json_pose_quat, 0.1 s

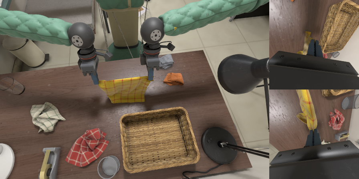R 700 -142 185, 39 0 -92, 92 0 39, 3. L 701 108 185, 39 0 -92, 92 0 39, 3. Base. Camera 997 16 740, -40 2 -92, 9 100 -1
{"right": {"position": [0.700, -0.142, 0.185], "rotation": [0.140, 0.694, 0.692, 0.142], "gripper": 0.003}, "left": {"position": [0.701, 0.108, 0.185], "rotation": [0.143, 0.694, 0.691, 0.141], "gripper": 0.003}, "base": [0.000, 0.000, 0.000]}

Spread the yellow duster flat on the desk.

{"right": {"position": [0.676, -0.132, 0.169], "rotation": [0.131, 0.696, 0.694, 0.133], "gripper": 0.001}, "left": {"position": [0.678, 0.119, 0.169], "rotation": [0.133, 0.693, 0.696, 0.132], "gripper": 0.005}}
